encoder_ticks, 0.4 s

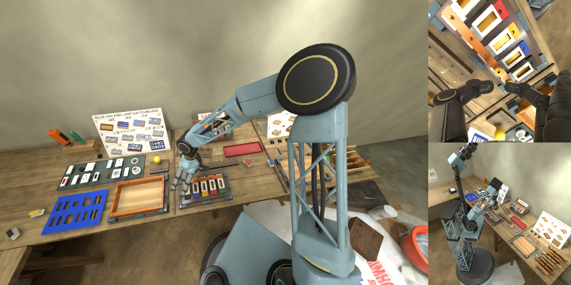R joints -37 41 44 116 -35 40 -82, 220 554 108, -10 -1 -99, -99 -7 11, 19, tips 0 -23 157, 30 120 161, 0 19 159, -30 124 158. Torso joints 539. Base. Head 35 52. Camera 1 252 863, 50 35 -79, 58 -82 0
1628,2520,2544,3364,1649,2500,1114,19,0,-23,157,30,120,161,0,19,159,-30,124,158,539,0,0,2048,2449,2640

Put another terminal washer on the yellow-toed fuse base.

1538,2558,2465,3188,1700,2583,1292,13,0,-22,158,30,122,159,0,20,160,-30,125,157,539,0,0,2048,2448,2640
